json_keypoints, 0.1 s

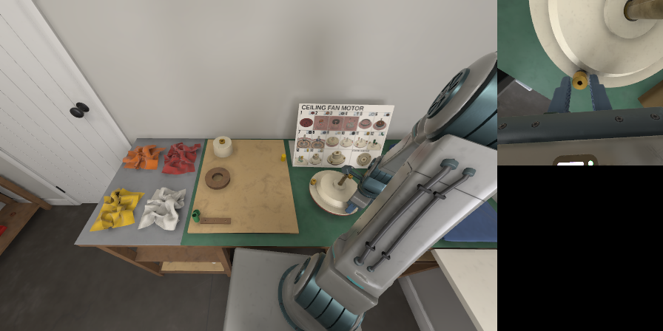R 357 -191 90, 0 0 -100, 76 -64 0, 26. Base. Camera 0 158 716, 64 7 -77, 10 -99 0
{"arm": {"points": [356.7, -191.3, 209.9, 339.1, -176.4, 90.0, 374.0, -205.7, 89.9]}, "base": [0.0, 0.0, 0.000]}

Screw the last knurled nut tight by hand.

{"arm": {"points": [356.7, -191.3, 209.8, 348.9, -184.6, 89.9, 364.2, -197.5, 89.8]}}
